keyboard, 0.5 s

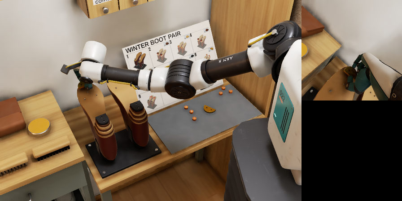R -290 933 1104, 0 100 0, -58 0 81, 16, tips 17 25 107, 17 67 107, 6 45 63, -10 43 56, -22 42 51. Base. Camera 1912, -3 68 73, 100 4 0

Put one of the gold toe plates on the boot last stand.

> d1 f2 x15
